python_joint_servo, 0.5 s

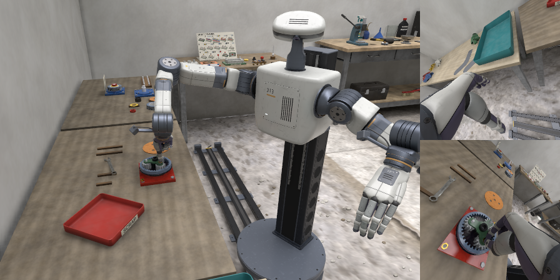R joints 104 38 -119 95 -84 106 -6, 501 -294 87, 1 0 -100, -53 -85 0, 0, tips 15 42 123, 17 53 124, 6 45 63, -10 42 56, -22 42 51. L joints -16 65 46 122 72 -90 12, 408 474 187, 0 0 -100, -100 0 0, 96, tips 15 12 123, 21 -106 124, 4 -106 125, -13 -107 122, -28 -104 102. Torso joints 610. Base. Camera 1121 652 705, -62 -65 -44, -72 69 -1
right.servo_j([1.820, 0.672, -2.075, 1.657, -1.469, 1.853, -0.107])
right.gripper.move(0.000)
right.move_thumb(0.015, 0.042, 0.123)
right.move_index(0.017, 0.053, 0.124)
right.move_middle(0.006, 0.045, 0.063)
right.move_ring(-0.010, 0.042, 0.056)
right.move_little(-0.022, 0.042, 0.051)
left.servo_j([-0.281, 1.127, 0.800, 2.128, 1.259, -1.564, 0.217])
left.gripper.move(0.096)
left.move_thumb(0.015, 0.012, 0.123)
left.move_index(0.021, -0.106, 0.124)
left.move_middle(0.004, -0.106, 0.125)
left.move_ring(-0.013, -0.107, 0.122)
left.move_little(-0.028, -0.104, 0.102)
torso.move(0.610)
base.move(0.000, 0.000, 0.000)

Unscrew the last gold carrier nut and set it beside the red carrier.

right.servo_j([1.940, 0.878, -2.200, 2.087, -2.075, 1.533, -0.920])
right.gripper.move(0.001)
right.move_thumb(0.016, 0.046, 0.122)
right.move_index(0.018, 0.049, 0.122)
right.move_middle(0.006, 0.045, 0.062)
right.move_ring(-0.010, 0.043, 0.056)
right.move_little(-0.021, 0.042, 0.052)
left.servo_j([-0.279, 1.135, 0.793, 2.127, 1.259, -1.561, 0.223])
